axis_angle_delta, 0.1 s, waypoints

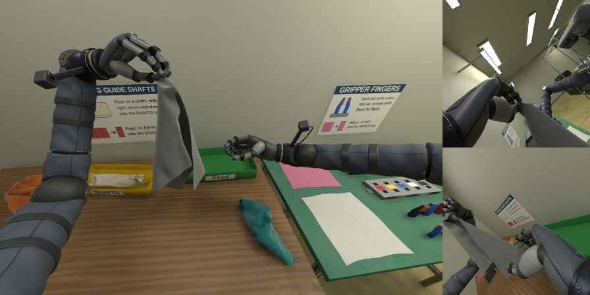R 512 -35 1119, -38 92 -10, 92 38 5, 40, tips 15 19 124, 21 75 125, 4 74 125, -12 75 122, -28 77 109. L 486 132 1333, -12 -85 -51, 24 48 -85, 0, tips 15 -46 121, 21 -59 126, 3 -54 125, -13 -51 122, -27 -54 110. Base. Head 0 34. Camera 139 0 1386, 83 0 -56, 0 -100 0

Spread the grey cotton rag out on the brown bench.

right position: 0.1 -0.1 0.1; rotation: 0.00 -0.03 -1.00 0.6; gripper: 4.0; thumb: 0.0 0.0 0.0; index: 0.0 0.0 0.0; ring: 0.0 0.1 0.0; little: 0.0 0.1 0.0
left position: 0.1 0.0 0.0; rotation: 0.03 0.11 0.99 0.7; thumb: 0.3 -2.0 -1.1; index: -0.1 1.8 -0.7; middle: 0.1 0.7 -0.3; ring: 0.0 -0.1 0.0
base: 0.1 0.0 0.0
head: 0.0 0.1
